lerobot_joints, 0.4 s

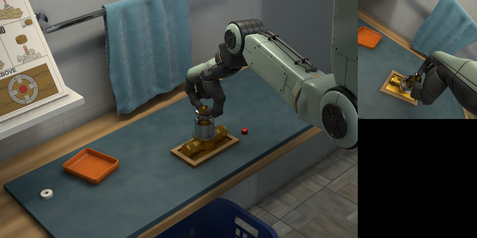R joints 35 -12 108 7 -61 -11, 445 -203 123, 0 0 -100, 91 -42 0, 9, tips 22 36 129, 24 74 130, 8 54 75, -13 52 68. Torso joints 786. Camera -98 792 814, 45 -72 -53, -87 -50 -6
{"j1.pos": 34.7, "j2.pos": -11.6, "j3.pos": 108.4, "j4.pos": 6.9, "j5.pos": -60.6, "j6.pos": -11.2, "grip.pos": 8, "thumb_x.pos": 21.8, "thumb_y.pos": 35.7, "thumb_z.pos": 128.6, "index_x.pos": 23.7, "index_y.pos": 74.3, "index_z.pos": 130.4, "middle_x.pos": 8.3, "middle_y.pos": 54.2, "middle_z.pos": 75.5, "ring_x.pos": -13.5, "ring_y.pos": 52.2, "ring_z.pos": 67.6, "t1.pos": 786.2}

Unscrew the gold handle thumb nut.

{"j1.pos": 42.6, "j2.pos": -7.0, "j3.pos": 104.2, "j4.pos": 25.8, "j5.pos": -70.2, "j6.pos": -45.7, "grip.pos": 0, "thumb_x.pos": 23.3, "thumb_y.pos": 44.9, "thumb_z.pos": 124.6, "index_x.pos": 25.7, "index_y.pos": 64.1, "index_z.pos": 125.5, "middle_x.pos": 8.3, "middle_y.pos": 54.0, "middle_z.pos": 75.5, "ring_x.pos": -13.5, "ring_y.pos": 51.6, "ring_z.pos": 67.6, "t1.pos": 786.2}
